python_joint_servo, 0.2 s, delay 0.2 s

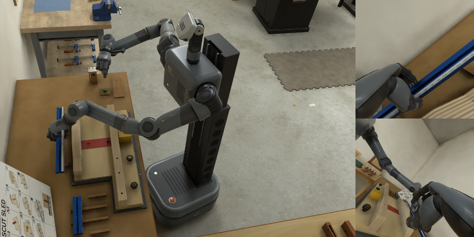R joints -52 66 28 113 -21 58 78, 373 -348 208, 38 55 -74, 42 61 67, 20, tips 17 21 124, 26 71 125, 6 44 75, -13 40 67. L joints 66 3 -56 54 31 -62 46, 698 -133 85, 1 -1 -100, -95 30 -1, 31, tips 16 -23 123, 26 -71 124, 6 -71 124, -13 -42 57. Torso joints 651. Base. Camera 848 1089 1454, -39 -57 -72, -87 49 8
right.servo_j([-0.904, 1.150, 0.493, 1.974, -0.370, 1.016, 1.366])
right.gripper.move(0.020)
right.move_thumb(0.017, 0.021, 0.124)
right.move_index(0.026, 0.071, 0.125)
right.move_middle(0.006, 0.044, 0.075)
right.move_ring(-0.013, 0.040, 0.067)
left.servo_j([1.160, 0.052, -0.986, 0.942, 0.540, -1.074, 0.800])
left.gripper.move(0.031)
left.move_thumb(0.016, -0.023, 0.123)
left.move_index(0.026, -0.071, 0.124)
left.move_middle(0.006, -0.071, 0.124)
left.move_ring(-0.013, -0.042, 0.057)
torso.move(0.651)
base.move(0.000, 0.000, 0.000)

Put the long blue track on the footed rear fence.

right.servo_j([-0.906, 1.149, 0.497, 1.976, -0.371, 1.015, 1.368])
right.move_middle(0.006, 0.044, 0.074)
right.move_ring(-0.013, 0.041, 0.066)
left.servo_j([1.164, 0.200, -0.923, 1.300, 0.576, -1.328, 0.849])
left.gripper.move(0.016)
left.move_thumb(0.019, -0.047, 0.116)
left.move_index(0.025, -0.060, 0.121)
left.move_middle(0.006, -0.059, 0.120)
